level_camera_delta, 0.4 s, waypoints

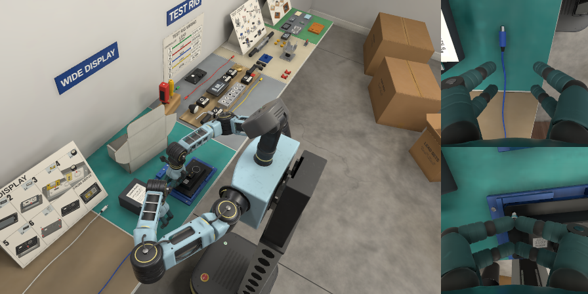R -71 1245 881, -1 100 1, 58 0 81, 0, tips 19 -8 108, 19 8 108, -19 6 108, -19 -6 108. L -124 1217 674, 0 100 0, 88 0 -48, 47, tips 19 32 131, 19 -32 131, -19 -32 131, -19 32 131. Base. Camera 1299, 8 74 67, 99 -11 0

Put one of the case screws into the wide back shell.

R580506450499512499500t500502499i500497498m500498499r500502499 L500500500500500500500t500501500i500501500m500500500r500500500 B500500500
